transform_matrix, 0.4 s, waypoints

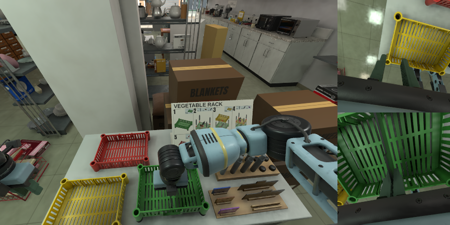R 360 -42 92, -1 0 -100, -5 -100 0, 2. L 379 397 194, -1 0 -100, -3 -100 0, 32. Base. Head -7 40. Camera 159 -11 654, 76 -10 -64, -13 -99 0
right matrix: 0.999 -0.046 -0.013 0.360 -0.046 -0.999 0.001 -0.042 -0.013 0.000 -1.000 0.092; gripper: 0.002
left matrix: 0.999 -0.033 -0.009 0.379 -0.033 -0.999 0.000 0.397 -0.009 0.000 -1.000 0.194; gripper: 0.032
base: 0.000 0.000 0.000
head: -0.127 0.697

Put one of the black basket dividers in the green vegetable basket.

right matrix: 0.999 -0.046 -0.012 0.360 -0.046 -0.999 0.002 -0.042 -0.013 -0.001 -1.000 0.083; gripper: 0.000
left matrix: 0.999 -0.033 -0.010 0.379 -0.033 -0.999 0.000 0.397 -0.010 0.000 -1.000 0.194
